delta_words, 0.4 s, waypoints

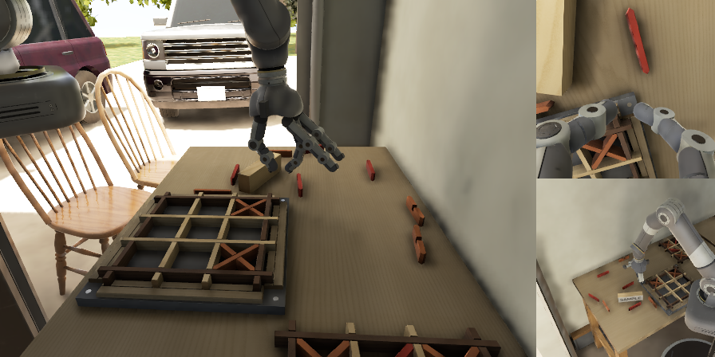R 21 299 686, 8 100 -4, 92 -9 -38, 18, tips 0 -22 176, 30 124 157, 0 19 178, -30 125 157. Base. Camera 396, -1 44 90, 100 3 0

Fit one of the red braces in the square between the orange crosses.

R right 46 down 18 away 64 ccw 20 open 1t500500500i500500500m500500500r500499500 B500500500
